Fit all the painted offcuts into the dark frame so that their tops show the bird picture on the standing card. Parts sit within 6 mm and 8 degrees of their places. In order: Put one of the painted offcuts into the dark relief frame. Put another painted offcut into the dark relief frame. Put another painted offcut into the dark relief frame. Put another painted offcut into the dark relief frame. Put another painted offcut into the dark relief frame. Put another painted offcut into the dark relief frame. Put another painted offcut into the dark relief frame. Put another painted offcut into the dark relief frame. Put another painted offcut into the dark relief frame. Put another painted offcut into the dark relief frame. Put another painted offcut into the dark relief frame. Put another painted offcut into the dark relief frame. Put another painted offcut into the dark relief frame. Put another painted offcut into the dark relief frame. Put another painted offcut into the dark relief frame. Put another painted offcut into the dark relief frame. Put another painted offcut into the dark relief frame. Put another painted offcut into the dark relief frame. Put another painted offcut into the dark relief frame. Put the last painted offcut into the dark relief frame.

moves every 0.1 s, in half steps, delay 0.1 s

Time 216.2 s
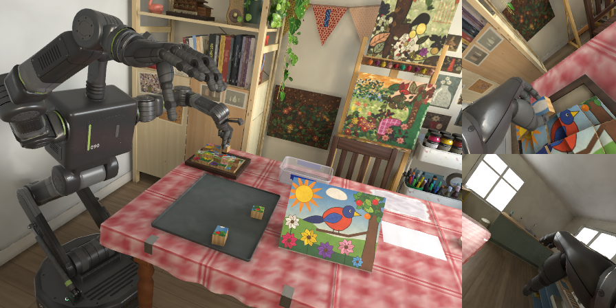C524 R489534386556577470571437468096t515488623i521606624m504606625r487607622l472604602e384557428 L511654623500600499466499406021t515478625i515430625m507455563r490457556l478458551e448605656

L497520496
L494510495
L494504495
L495504497
L498506499
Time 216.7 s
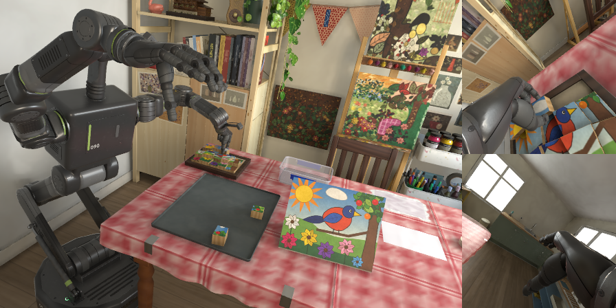C524 R489535386556577470571437468096t515488623i521606624m504606625r487607622l472604602e384557428 L511659622500600499466499406021t515478625i515430625m507455563r490457556l478458551e448605656

L498506499
hold
hold
hold
Lt500490498i501509498
Lt500501500i500501500
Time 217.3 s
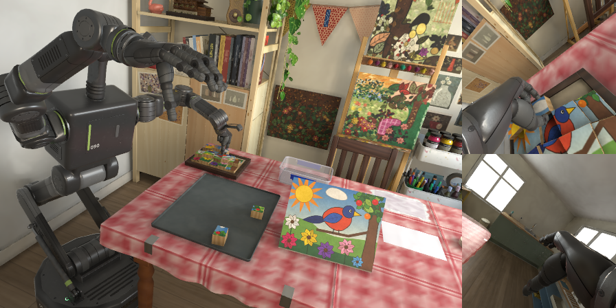C524 R489535386556577470571437468096t515488623i521606624m504606625r487607622l472604602e384557428 L511660622500600499466499406021t515478625i515430625m507455563r490457556l478458551e448605656

Li500499500
Lt500502500i500499500
Lt500502500i500498500
Lt500503500i500498500
Lt500504500i500495500m500501504r500500503l500501503
Lt500503500m500502507r500501504
Lm500501508r500502507l501502506
Lm500501507
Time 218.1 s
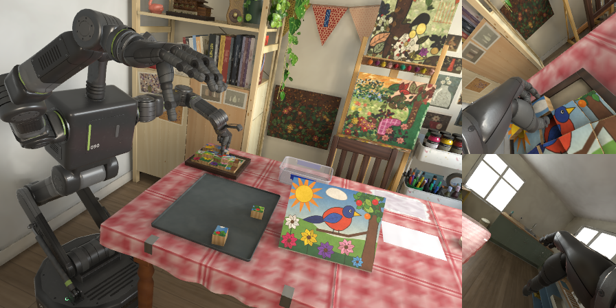C524 R489535386556577470571437468096t515488623i521606624m504606625r487607622l472604602e384557428 L511660622500600499466499406029t515484625i514423625m507456568r490458559l478459553e448605656

L498490499m500500505r499500504l500500503
L498478499501500498500r500500502l500500502
L497460496501502498500t500499500r500500502l500500502
L496446489503504499500
L497448470502512501500r500500502
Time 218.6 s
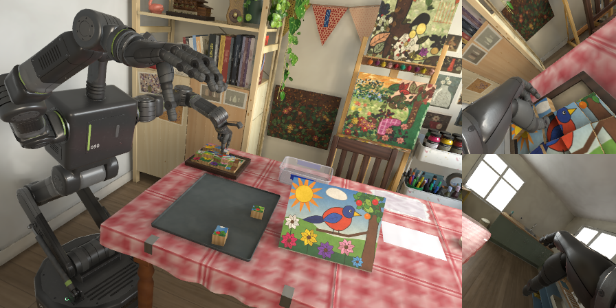C524 R489535386556577470571437468096t515488623i521606624m504606625r487607622l472604602e384557428 L511656622501600500465500406029t515484625i514423625m507457574r490459565l479461558e448605656

L497468441500520500500r500501501l500500501
L499486409500532500500
L497496379500542500500
L498498358500548500500
L496498348500550500500
